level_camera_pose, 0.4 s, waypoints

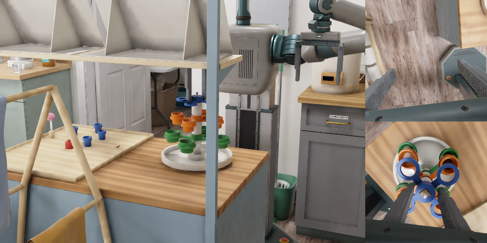R 49 377 1763, 0 100 0, -93 0 -37, 49. L 473 315 1762, 0 100 0, -91 0 42, 128. Base. Camera 618, 0 26 97, 100 0 0
R512594691500600500407500463049 L618579691500600500409500542128 B500500500

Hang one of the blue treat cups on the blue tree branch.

R512591691500600500407500463049
